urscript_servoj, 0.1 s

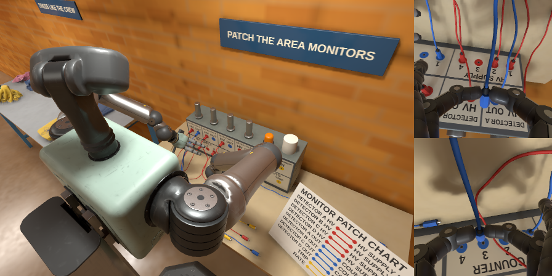R joints 72 4 -127 82 -33 -45 72, 555 27 72, 57 10 -81, -1 99 11, 8, tips 0 -18 129, 23 78 145, 0 8 131, -23 77 145. L joints 86 56 -123 118 -31 -44 46, 538 256 202, 57 -2 -82, -4 100 -5, 7, tips 0 17 131, 23 -77 146, 0 -8 132, -23 -86 142. Torso joints 927. Base. Camera -75 -415 1071, 55 48 -68, 59 -80 -9
servoj([1.2601, 0.0712, -2.2148, 1.4257, -0.5725, -0.7898, 1.2515]) # right
rq_move(239) # right
set_thumb([0.000, -0.018, 0.129]) # right
set_index([0.023, 0.078, 0.145]) # right
set_middle([0.000, 0.008, 0.131]) # right
set_ring([-0.023, 0.077, 0.145]) # right
servoj([1.5097, 0.9841, -2.1472, 2.0587, -0.5396, -0.7694, 0.7969]) # left
rq_move(240) # left
set_thumb([0.000, 0.017, 0.131]) # left
set_index([0.023, -0.077, 0.146]) # left
set_middle([0.000, -0.008, 0.132]) # left
set_ring([-0.023, -0.086, 0.142]) # left
set_torso([0.927])
set_base([0.000, 0.000, 0.0000])

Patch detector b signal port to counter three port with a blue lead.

servoj([1.2135, 0.0772, -2.1935, 1.3046, -0.4786, -0.7200, 1.1116]) # right
rq_move(255) # right
set_thumb([0.000, 0.001, 0.115]) # right
set_middle([0.000, -0.020, 0.108]) # right
servoj([1.5091, 0.9843, -2.1508, 2.0519, -0.5084, -0.7609, 0.7617]) # left
rq_move(255) # left
set_thumb([0.000, 0.006, 0.125]) # left
set_middle([0.000, 0.010, 0.119]) # left
set_ring([-0.023, -0.087, 0.141]) # left
set_torso([0.926])
set_base([0.000, 0.000, -0.0004])
